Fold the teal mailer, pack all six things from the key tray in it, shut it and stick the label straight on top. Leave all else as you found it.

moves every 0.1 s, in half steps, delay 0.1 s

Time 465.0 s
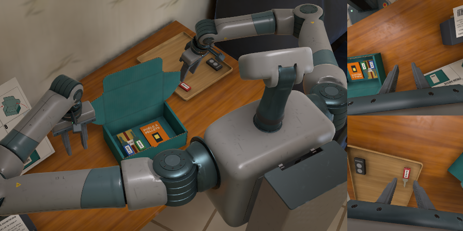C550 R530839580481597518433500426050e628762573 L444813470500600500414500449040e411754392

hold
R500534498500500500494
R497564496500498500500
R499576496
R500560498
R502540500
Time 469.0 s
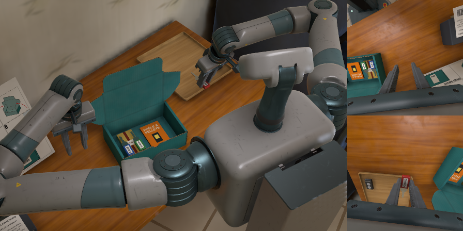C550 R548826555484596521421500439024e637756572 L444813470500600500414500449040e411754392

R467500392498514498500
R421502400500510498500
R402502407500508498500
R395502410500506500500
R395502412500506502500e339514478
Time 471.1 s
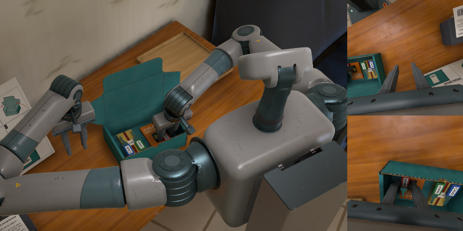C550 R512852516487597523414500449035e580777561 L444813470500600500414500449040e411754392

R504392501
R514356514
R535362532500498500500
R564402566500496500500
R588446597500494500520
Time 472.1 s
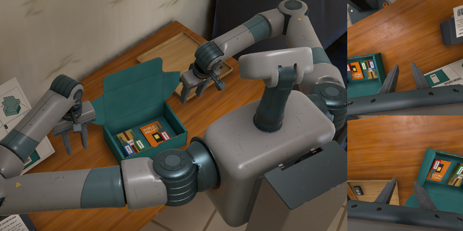C550 R537827547485597521417499444055e621757573 L444813470500600500414500449040e411754392

R568504652500490498500
R560504655500490500500
R556504658500490500500
R556504658502490502500
R556504658502490500500
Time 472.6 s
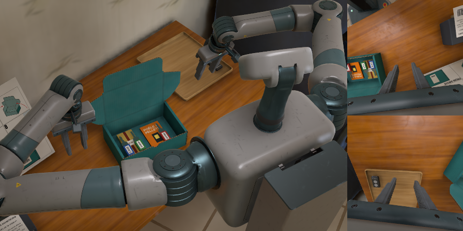C550 R549828579484597519421499439055e644756571 L444813470500600500414500449040e411754392

R556504658502490500500
R553510652502490500500
R546542631502492502500
R536572600502494502500
R522568559
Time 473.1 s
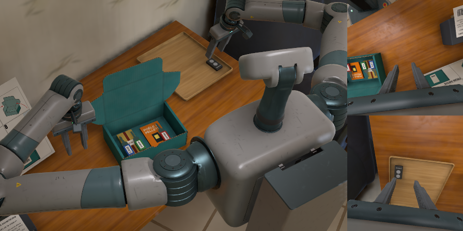C550 R559834608483597518425499434055e651758569 L444813470500600500414500449040e411754392

R512540527504498499500
R503512506
Re492494503
hold
hold
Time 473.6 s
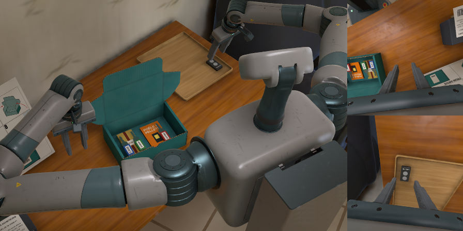C550 R560839612483597519426500433055e650759569 L444813470500600500414500449040e411754392

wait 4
R500498498
hold
hold
R500530498498498500494
R500558498
R502572498
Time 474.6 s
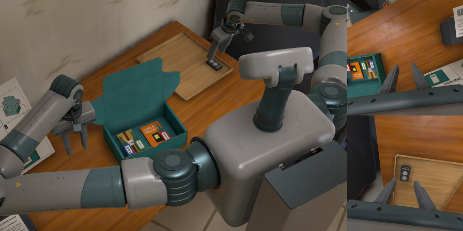C550 R560841612483597519426500433049e649761569 L444813470500600500414500449040e411754392

R502560498500498502500
R502542500
R502530498
R502520498
R502512498500500500476
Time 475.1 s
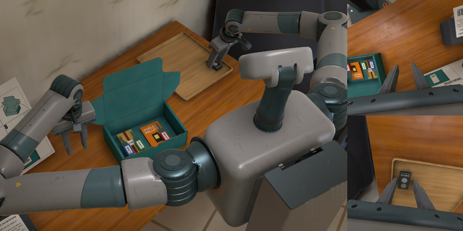C550 R560852612482597518427499432049e649766569 L444813470500600500414500449040e411754392

R504506501
R505500503
hold
R504500501
hold
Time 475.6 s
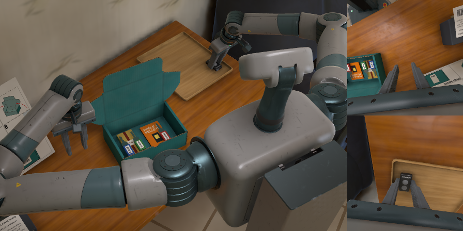C550 R560853612482597518427499432034e649766569 L444813470500600500414500449040e411754392

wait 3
R504490499
R504478499
R502460500
R500444498
R500430498
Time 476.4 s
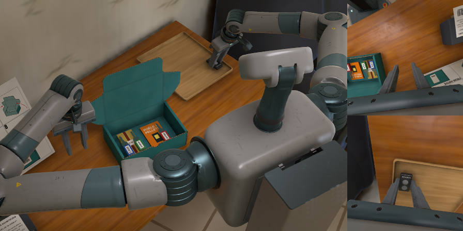C550 R560850612482597518427499432034e650764569 L444813470500600500414500449040e411754392

R500424498
R502442500
R502466498
R502488498
hold
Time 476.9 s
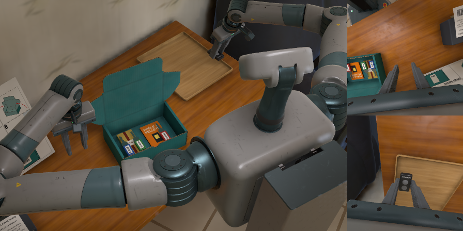C550 R560838612482597518427499432034e651759569 L444813470500600500414500449040e411754392

hold
R496458484
R489424465502502500500
R478418428502506500500
R467448395500508500500
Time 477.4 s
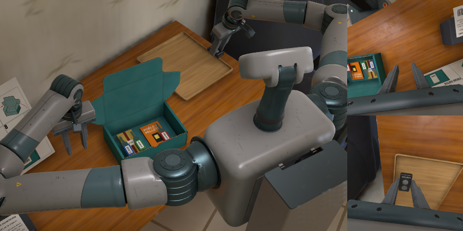C550 R559830608482596519426500433034e652756569 L444813470500600500414500449040e411754392

R458476373498508500500
R455492363498508500500e465498509
R454496361498508500500e455496512
R454496359498510500500e443500514
R454498361498510498500
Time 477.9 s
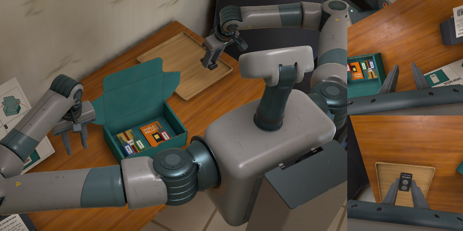C550 R550827581483596520422500438034e646755571 L444813470500600500414500449040e411754392

R454494361498510500500
R454496361498508500500
R452496361500508500500
R441498369500508500500
R428498377500508500500
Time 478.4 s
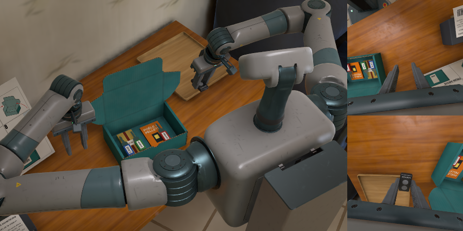C550 R539826552485596522418500443034e626757573 L444813470500600500414500449040e411754392

R410500389498506500500
R397500401498506500500e343508486
R388500408
R387500411500504500500
R387500411500504502500
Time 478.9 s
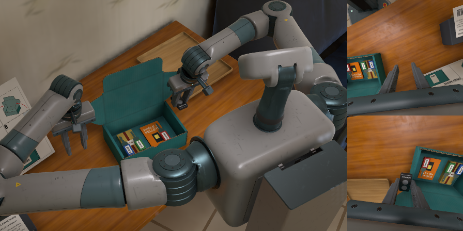C550 R518827532487597522415500447034e594759570 L444813470500600500414500449040e411754392

R389506412500504502500
R403532425
R423564440500502502500
R452600462
R479618481
